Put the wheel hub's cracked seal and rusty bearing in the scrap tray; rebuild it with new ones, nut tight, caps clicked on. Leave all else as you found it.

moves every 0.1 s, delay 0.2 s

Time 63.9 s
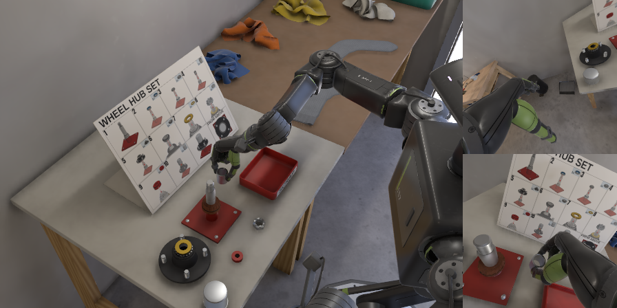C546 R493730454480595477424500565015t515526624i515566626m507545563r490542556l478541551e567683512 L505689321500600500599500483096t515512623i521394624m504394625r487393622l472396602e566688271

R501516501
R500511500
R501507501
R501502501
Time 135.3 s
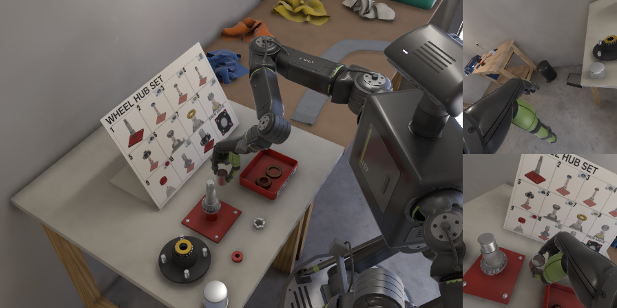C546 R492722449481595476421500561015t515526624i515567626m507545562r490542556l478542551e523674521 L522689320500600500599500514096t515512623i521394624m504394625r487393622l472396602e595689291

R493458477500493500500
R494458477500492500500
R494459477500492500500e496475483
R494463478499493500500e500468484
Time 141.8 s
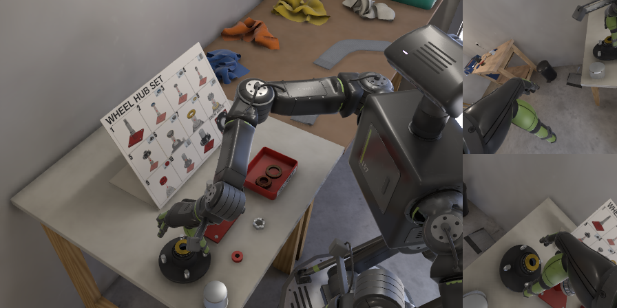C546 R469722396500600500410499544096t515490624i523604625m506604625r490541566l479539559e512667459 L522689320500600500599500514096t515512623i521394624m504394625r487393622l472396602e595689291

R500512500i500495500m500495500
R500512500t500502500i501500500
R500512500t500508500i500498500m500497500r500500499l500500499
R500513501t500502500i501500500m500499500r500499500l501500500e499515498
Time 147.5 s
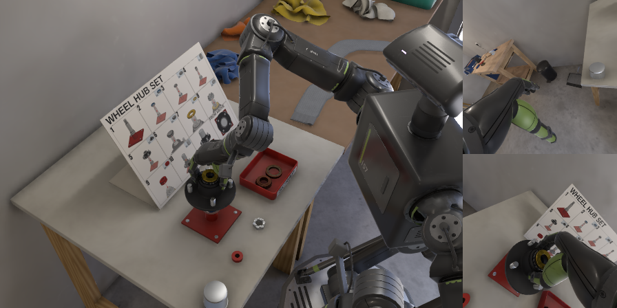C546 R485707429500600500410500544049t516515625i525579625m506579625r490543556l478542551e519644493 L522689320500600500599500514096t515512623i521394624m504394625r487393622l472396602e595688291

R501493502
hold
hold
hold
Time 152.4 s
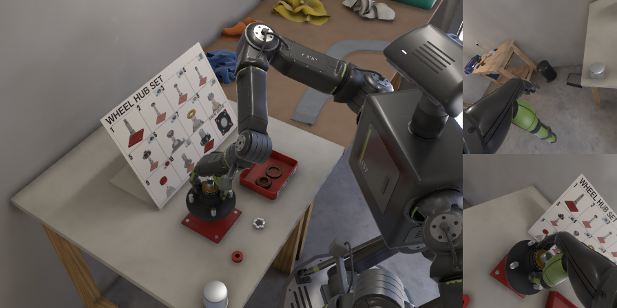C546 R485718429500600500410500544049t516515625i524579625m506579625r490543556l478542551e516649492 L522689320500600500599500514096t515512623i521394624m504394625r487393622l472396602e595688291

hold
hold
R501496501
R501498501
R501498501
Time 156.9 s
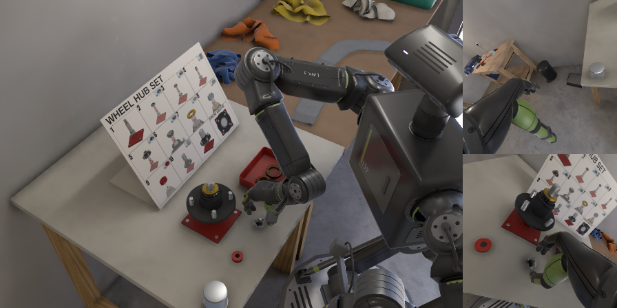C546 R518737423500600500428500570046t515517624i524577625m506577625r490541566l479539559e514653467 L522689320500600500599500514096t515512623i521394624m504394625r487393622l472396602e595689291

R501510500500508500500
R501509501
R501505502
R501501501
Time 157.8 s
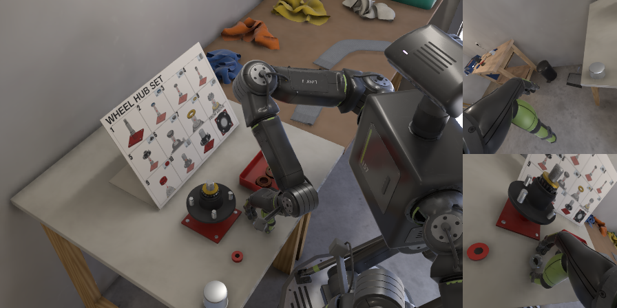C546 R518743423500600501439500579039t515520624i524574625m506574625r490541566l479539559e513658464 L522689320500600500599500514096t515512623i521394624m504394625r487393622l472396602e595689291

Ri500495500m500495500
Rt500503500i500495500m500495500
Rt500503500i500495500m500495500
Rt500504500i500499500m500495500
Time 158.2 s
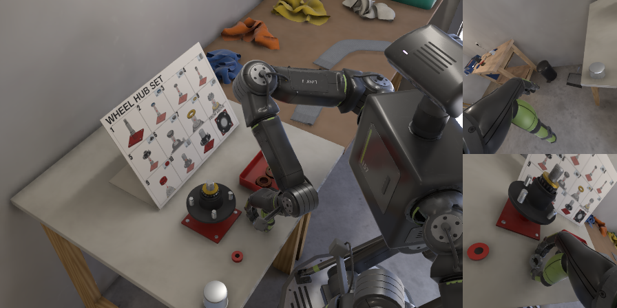C546 R518743423500600500439500579031t515523624i524569625m506569625r490541566l479539559e513658464 L522689320500600500599500514096t515512623i521394624m504394625r487393622l472396602e595689291

Rt500499500m500495500
Rt501504499i499497499m500499499r500500499
Rt501509498i499494499m500497498r500500497l500500498
Rt501508499i499495499l501500497
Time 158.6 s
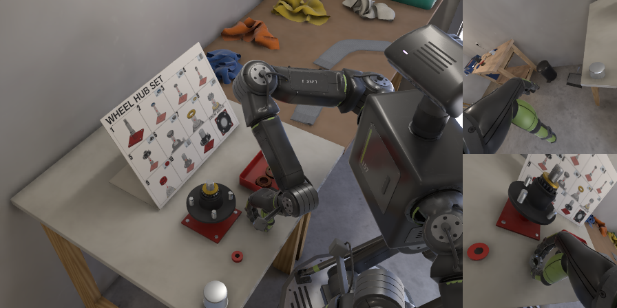C546 R518743423500600501439500579028t515523624i524567626m506564626r490541566l479539559e513658464 L522689320500600500599500514096t515512623i521394624m504394625r487393622l472396602e595689291

Rr500500497
Rt500508498i499494498m500498499r500500497l501501497
Rr500500497
Rt500510498i499493499m500496499r500500497l500500498
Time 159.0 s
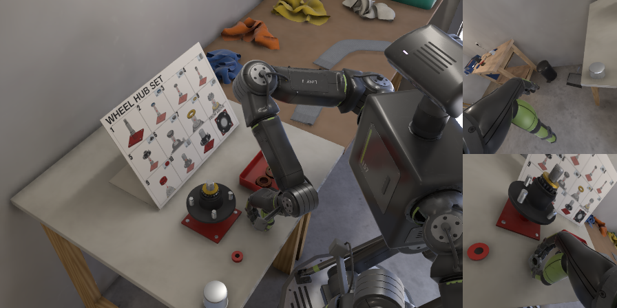C546 R518743423500600500439500579025t515526624i524566625m506564624r490541563l479539557e513658464 L522689320500600500599500514096t515512623i521394624m504394625r487393622l472396602e595689291

Rt501510498r500500497l500500498
Rl500500498
Rr500501497l500501498
Rl500501498
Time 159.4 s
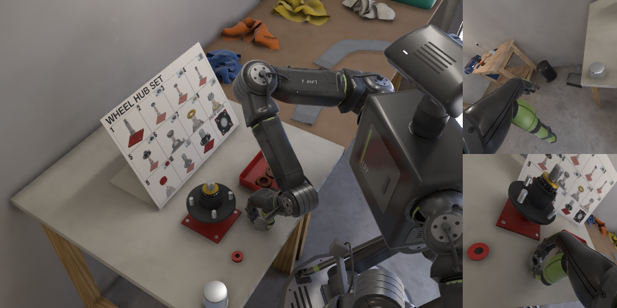C546 R518743423500600501439500579024t514526624i523566626m506563625r490540559l479540554e513658464 L522689320500600500599500514096t515512623i521394624m504394625r487393622l472396602e595689291

R500500501
Rr499501499l500501499
hold
hold
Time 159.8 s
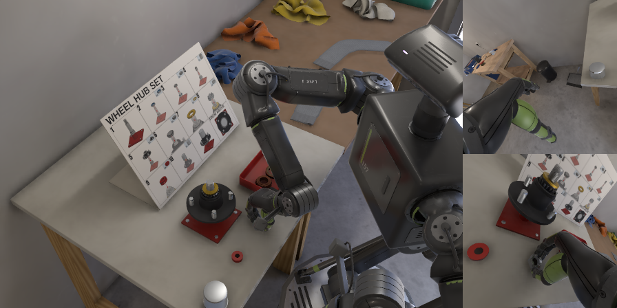C546 R517743423500600501439500579024t514526624i523566626m506563625r490541557l478541551e513658464 L522689320500600500599500514096t515512623i521394624m504394625r487393622l472396602e595689291

R501496501i500493498r500501499
R501492501
R501485501
R500478501500499500500
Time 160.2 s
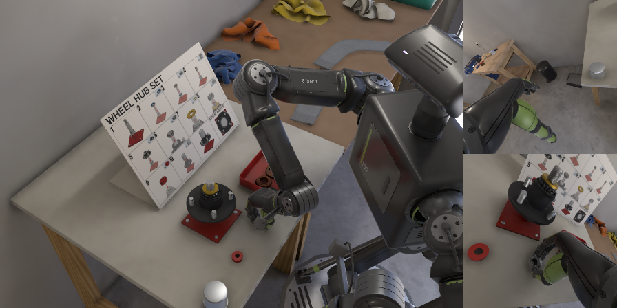C546 R517741423500600500439500579024t514526624i524566626m506563625r490542556l478542551e513657465 L522689320500600500599500514096t515512623i521394624m504394625r487393622l472396602e595689291

R494470502500494500500
R488467504500488500500
R483469505499484500500
R482474505500482500500
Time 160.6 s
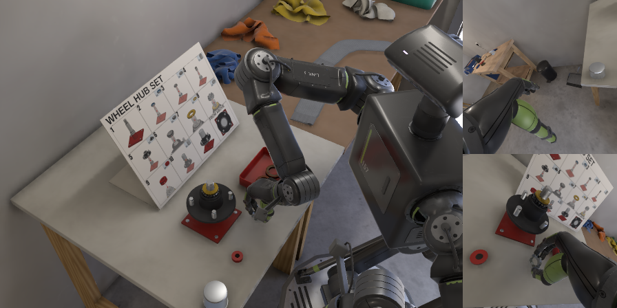C546 R515730423500600500432500573023t514526624i525566626m506563624r490543556l478542551e515649470 L522689320500600500599500514096t515512623i521394624m504394625r487393622l472396602e595689291

R482477505500482500500
R482478505500482500500
R482478504500482500500
R482478504500483500500
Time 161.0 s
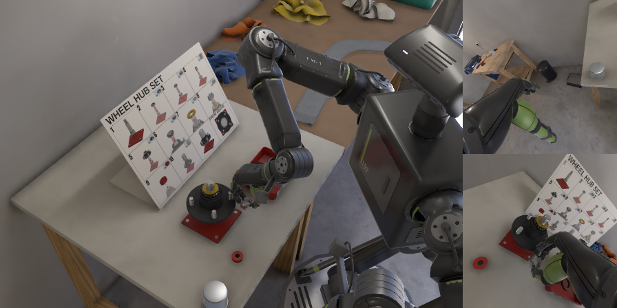C546 R506719425500600500415500552023t514526624i525566626m506563624r490543556l478542551e517643482 L522689320500600500599500514096t515512623i521394624m504394625r487393622l472396602e595689291

R482478505500483500500
R482478505499482500500t502511498i498493498
R482479505499482500500e509495527
R482479505500482500500
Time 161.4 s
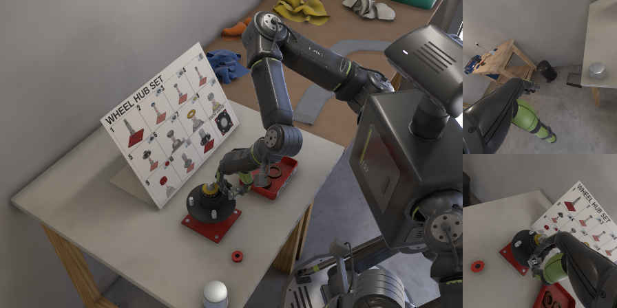C546 R498710427500600500404500528023t514526624i524566626m506563624r490543556l478542551e520641494 L522689320500600500599500514096t515512623i521394624m504394625r487393622l472396602e595689291

R482479504500482500500
R482480504500482500500
R482485505500482500500
R484492505499484500500
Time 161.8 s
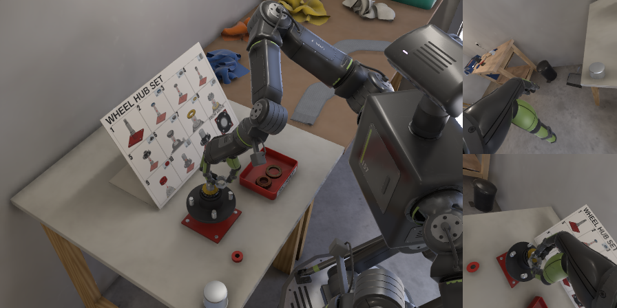C546 R489701428500600500400500500023t515526624i524566626m506563624r490543556l478542551e524640504 L522689320500600500599500514096t515512623i521394624m504394625r487393622l472396602e595689291

R490503503499490500500
R497512502
R501511501500499500500
hold
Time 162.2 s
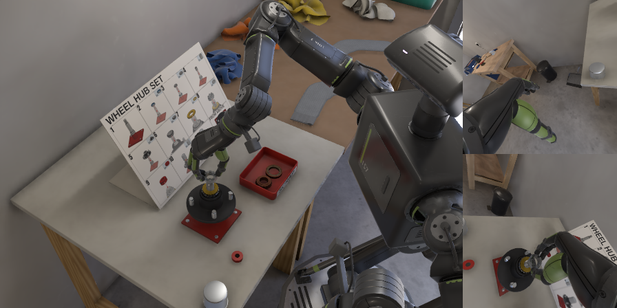C546 R484702429501600500401501485023t515526624i524566626m506563624r490543556l478542551e524644509 L522689320500600500599500514096t515512623i521394624m504394625r487393622l472396602e595689291

hold
hold
R500501502
R499504502
R499507501
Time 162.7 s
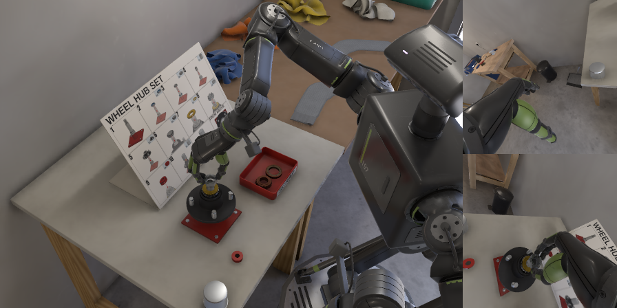C546 R485703429500600500401500484023t515526624i524566626m506563624r490543556l478542551e524645509 L522689320500600500599500514096t515512623i521394624m504394625r487393622l472396602e595689291

R500508501
R501507501
R501506501
R501504501
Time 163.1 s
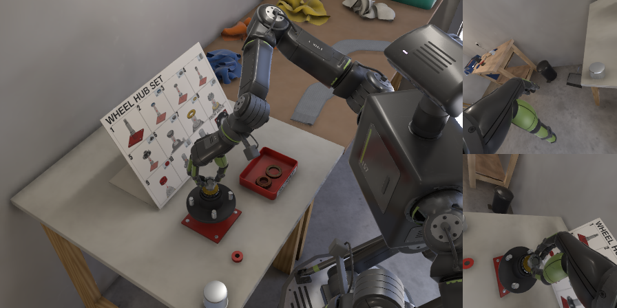C546 R484707430501600500401501484023t515526624i524566626m506562624r490543556l478542551e523647509 L522689320500600500599500514096t515512623i521394624m504394625r487393622l472396602e595689291

hold
Rt502513497i499492498
Rt502514496
R501500501500502500500t502517495i499490497m500496499
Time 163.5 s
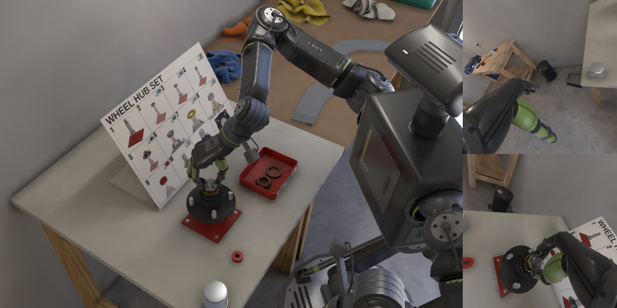C546 R484708430500600500401500484023t515526624i524565625m506562624r490543556l478542551e523647509 L522689320500600500599500514096t515512623i521394624m504394625r487393622l472396602e595689291

R501500501500512501500t502520494i499488496m500494498
R500500501500524501500t503521494i498488496e495490478
R500499501500535500500t503522494i498487496m499493498
R500499501500542500500t504522494
R500499501500540500500
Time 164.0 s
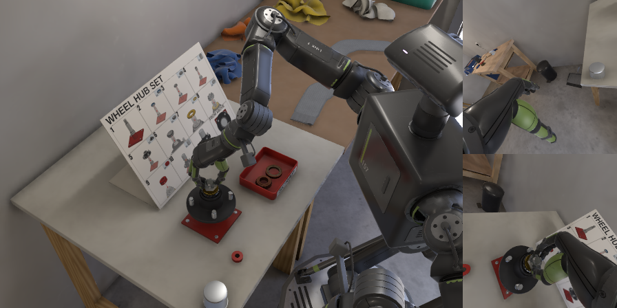C546 R484708430500600500400500509022t514526624i524565625m507562624r490543556l478542551e521644501 L522689320500600500599500514096t515512623i521394624m504394625r487393622l472396602e595689291

R500499501501531500500t504517495i498491497m500495498
R499499501501518500500t502506499i499497499m500498499
R499499501t501499500i500501500m500501500
Rt501497500i500504500m500504500
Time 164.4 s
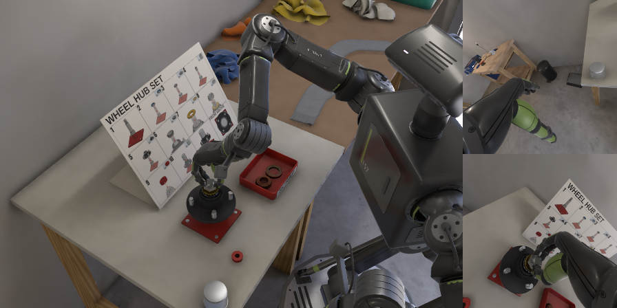C546 R485708430500600500418500557022t513525624i524564625m506561625r490543556l478542551e518643489 L522689320500600500599500514096t515512623i521394624m504394625r487393622l472396602e595689291

Rt501496500i500506500m500506500
Rt503490500i500512500m500515500r500500503l501498502
Rt503490500r500499504l501497503
Rt502495500r500498507l500499504
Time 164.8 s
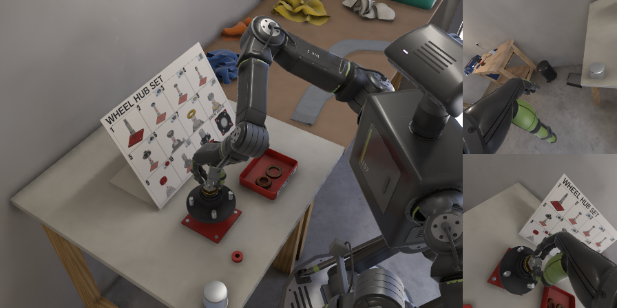C546 R484708430500600500419500559032t512521624i524569625m506566625r490543556l478542551e518643489 L522689320500600500599500514096t515512623i521394624m504394625r487393622l472396602e595689291

Rt501501500m501502500r500499504l500499503
Rt500503500r500500504
Rr500500502l500500502
Rr500500502l501500502
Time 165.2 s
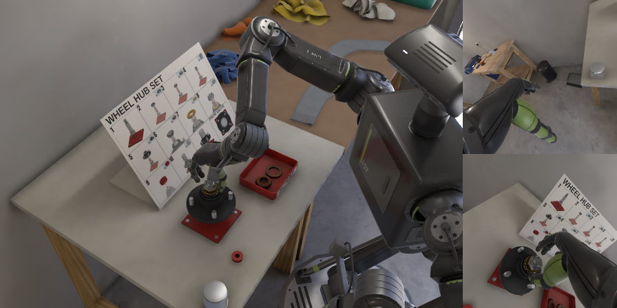C546 R484708430500600500419500559047t515515624i524577625m506577625r490541563l478539556e518643489 L522689320500600500599500514096t515512623i521394624m504394625r487393622l472396602e595689291

Rr500500502
Rl501500502
Rr500499501l500500502
R499499501r500499501
R489501500
R479502499
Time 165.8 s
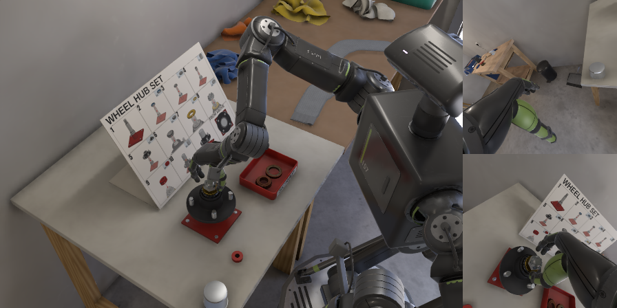C546 R484708430500600500419500559046t515516624i524577625m507577625r490541566l479539559e518643489 L522689320500600500599500514096t515512623i521394624m504394625r487393622l472396602e595689291

R477501504
R480500512t500504500
R489499520t499508500
R500500525t496509499
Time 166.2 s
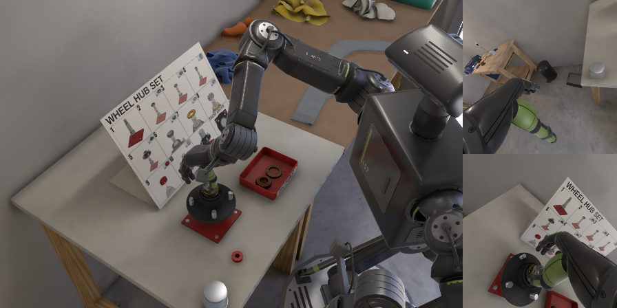C546 R476709430501600500419500559052t517510625i524577625m507577625r490540566l479539559e517645488 L522689320500600500599500514096t515512623i521394624m504394625r487393622l472396602e595689291

R512500522t492508499e506495518
R521500515t489501499
R524500501t492496500
R521500490t495493501
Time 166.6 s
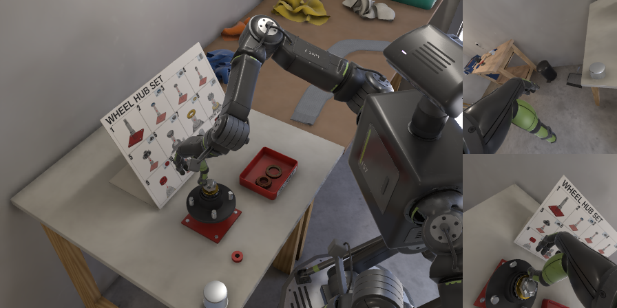C546 R476709438500600500420500560038t517524623i524577625m507577625r490540566l479539559e519644496 L522689321500600500599500514096t515512623i521394624m504394625r487393622l472396602e595689291

R511499482t501495501
R500499480t503496501
R490500484t505498500
R483500491t506500500
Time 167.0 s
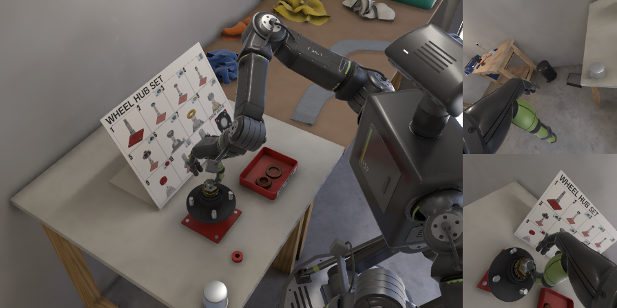C546 R483709433500600500419500559046t510517624i524577625m507577625r490540566l479539559e518643490 L522689320500600500599500514096t515512623i521394624m504394625r487393622l472396602e595689291

R480499502t507503500
R481499512t505506500
R489499520t502509500
R499500524t499510500
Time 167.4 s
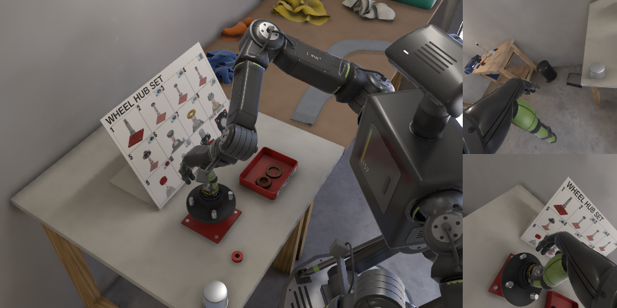C546 R476709430501600500419500559053t518509624i524577625m507577625r490540566l479539559e517645488 L522689320500600500599500514096t515512623i521394624m504394625r487393622l472396602e595689291

R511500522t494508500
R520500516t491502500
R524500504500499500500t489496500
R521500491t492492500
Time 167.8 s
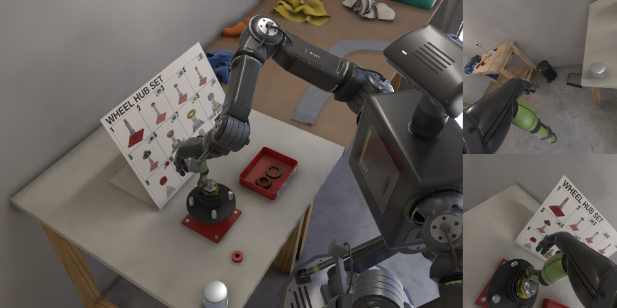C546 R476709438500600500420500560037t522526624i524577625m507577625r490540566l479539559e519644496 L522689321500600500599500514096t515512623i521394624m504394625r487393622l472396602e595689291

R512500482t496490500
R502501479t499490501
R491500482t503491501
R483500489t506496501
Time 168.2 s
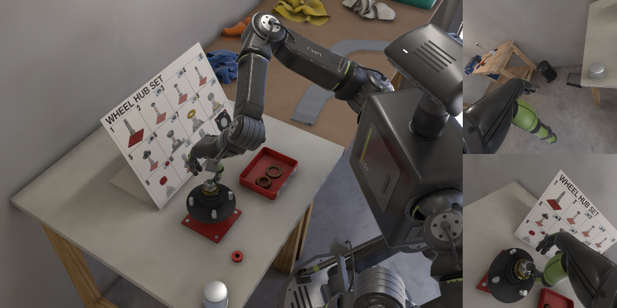C546 R483709433500600500419500559043t509519623i524577625m507577625r490540566l479539559e518644491 L522689320500600500599500514096t515512623i521394624m504394625r487393622l472396602e595689291

R480500501t508500501
R481499512t507505500
R489499521t504508500
R499500525t500511500
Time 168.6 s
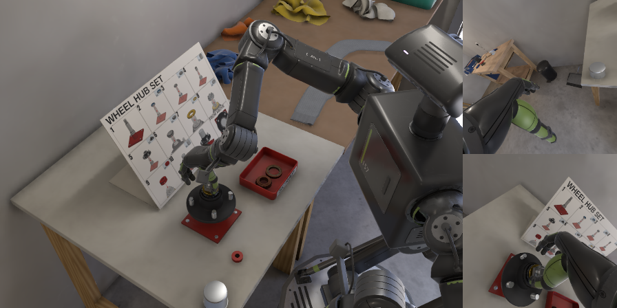C546 R476709429500600500419500558056t515507625i524577625m507577625r490540566l479539559e517645488 L522689320500600500599500514096t515512623i521394624m504394625r487393622l472396602e595689291

R511500523t494511500e506495518
R520501517t492506500
R525501504t489498500
R523501491t490492500
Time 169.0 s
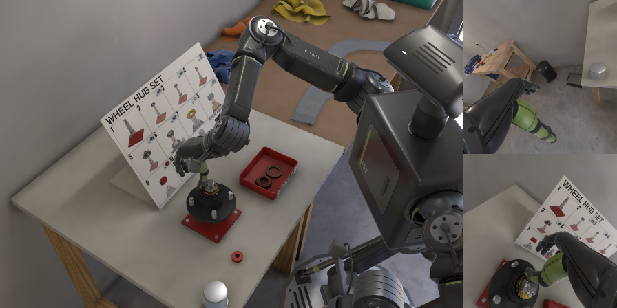C546 R477709438500600500420500560036t521526624i524577625m507577625r490540566l479539559e519644496 L522689321500600500599500514096t515512623i521394624m504394625r487393622l472396602e595689291

R513500481t493490501
R502500478t497490501
R490500482t502492501
R483500490t505496501
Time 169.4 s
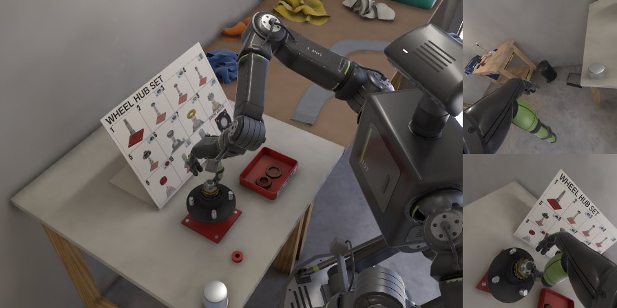C546 R483710432500600500419500559045t507517624i524577625m507577625r490540566l479539559e518643490 L522689320500600500599500514096t515512623i521394624m504394625r487393622l472396602e595689291

R480500502t508500501
R481500512t507505500
R489500521t505509500
R499500525t501512499
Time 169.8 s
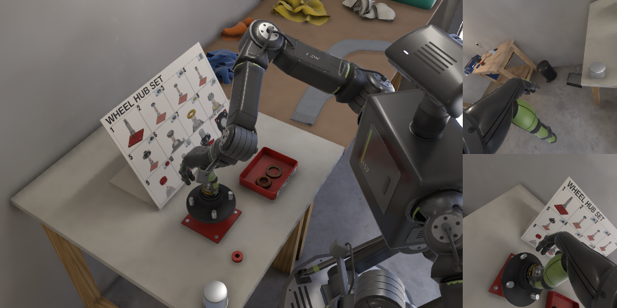C546 R476710429500600500419500559057t514506625i524577625m507577625r490540566l479539559e517645488 L522689320500600500599500514096t515512623i521394624m504394625r487393622l472396602e595689291

R511499523t495512499
R520500517t492507500
R525501504t489499501
R523501491t490493501
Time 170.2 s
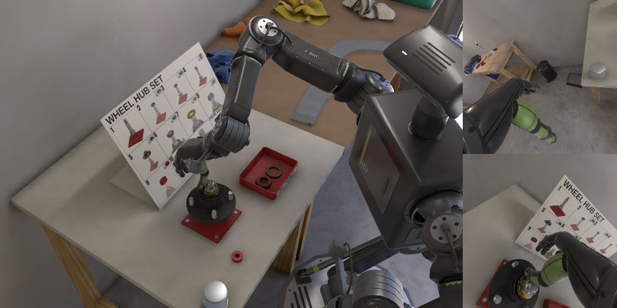C546 R476709437500600500420500560038t524524623i524577625m507577625r490540566l479539559e519644496 L522689320500600500599500514096t515512623i521394624m504394625r487393622l472396602e595689291

R517501479t492490501
R511500473t497489501
R506500481t501491501
Rt503496500
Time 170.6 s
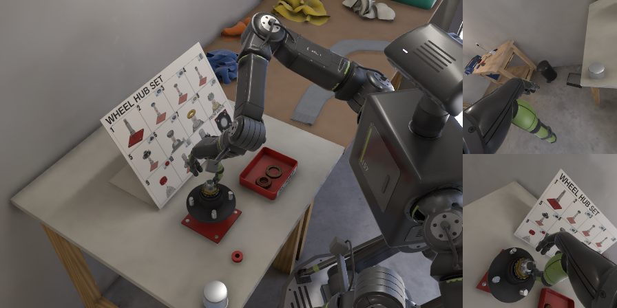C546 R484710433500600500419500559042t509520624i524577625m507577625r490540566l479539559e518644490 L522689321500600500599500514096t515512623i521394624m504394625r487393622l472396602e595689291

Rt504500500
Rt504502500
hold
hold
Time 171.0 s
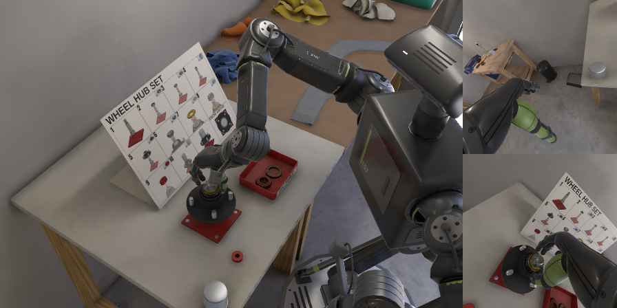C546 R485710429500600500419500559047t513515624i524577625m507577625r490540566l479539559e518644488 L522689320500600500599500514096t515512623i521394624m504394625r487393622l472396602e595689291

R501499500500487500500
R501499501500474500500e505498522
R501499502499462500500
R501499502499455500500
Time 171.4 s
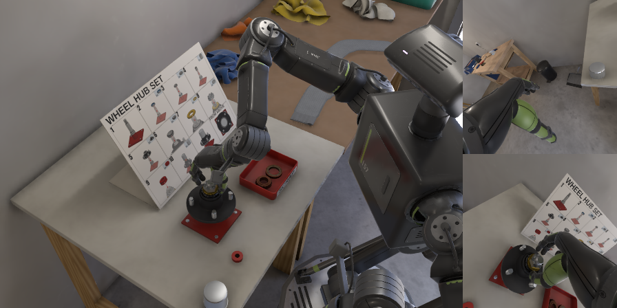C546 R485710429500600500412500548046t515516624i524577625m507577625r490540566l479539559e519643493 L522689320500600500599500514096t515512623i521394624m504394625r487393622l472396602e595689291

R501499502500459500500
R500499501500468500500
R500499500499482500500
R501499500499494500500
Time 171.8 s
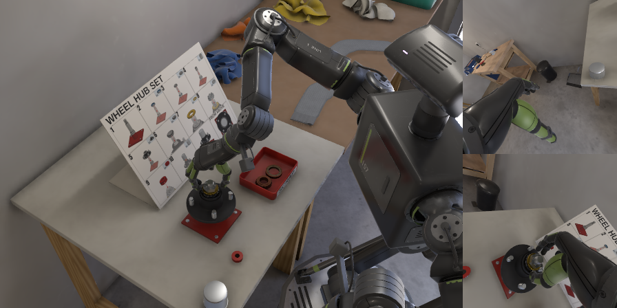C546 R485710429500600501400500490046t515516624i524577625m507577625r490540566l479539559e522647508 L522689321500600500599500514096t515512623i521394624m504394625r487393622l472396602e595689291

hold
Rt500505500i499496500m500496500
hold
Ri500496500m500496500
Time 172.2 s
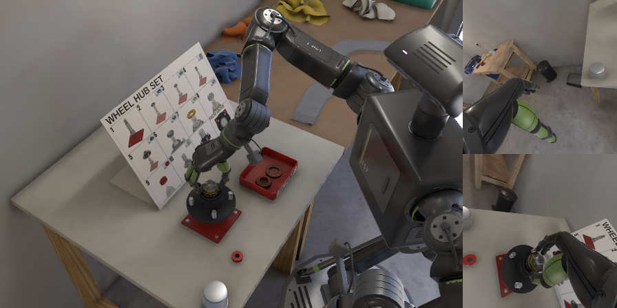C546 R485710429500600500402500480046t515516624i524577625m507577625r490540566l479539559e522648510 L522689320500600500599500514096t515512623i521394624m504394625r487393622l472396602e595689291

Rt500504500i500496500m500496500
Rt500504500i500496500m500496500
Rt500504500i500496500m500496500
Rt500504500i500496500m500496500
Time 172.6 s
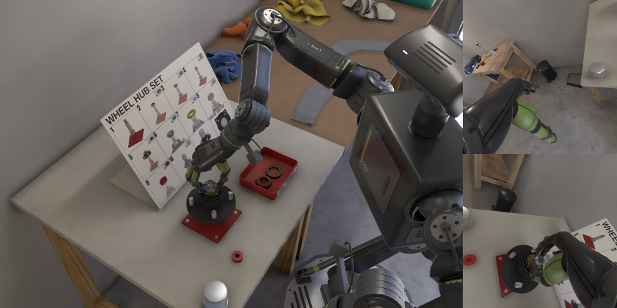C546 R485710429500600500402500480033t515523624i524571625m507570625r490540566l479539559e523648510 L522689320500600500599500514096t515512623i521394624m504394625r487393622l472396602e595689291

Rt500499500i500496500m500496500
Rt500499500i500496500m500496500
Rt501507499i500498500m500498500
Rt502525493i499492498m499492497r500500498l500500498
Rt504538485i498485495m499485493r500500497l501500497
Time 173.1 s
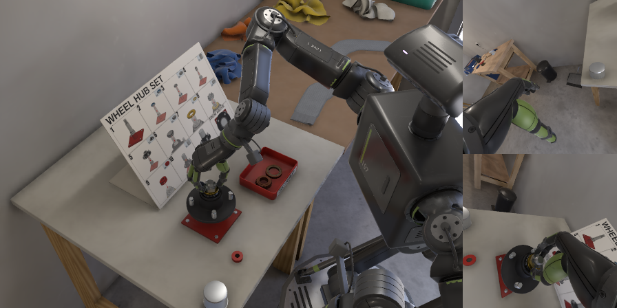C546 R485710429500600500402500480028t515524624i524567625m507567625r490540566l479539559e523648510 L522689320500600500599500514096t515512623i521394624m504394625r487393622l472396602e595689291

R501499502500501500500t505541482i497481493m499481491
R500499501500510500500t506540482i497480493m499478490r500500497l501501497e498493490
R500499501500522500500r500500497
R500499501500532500500t507539482l500500498
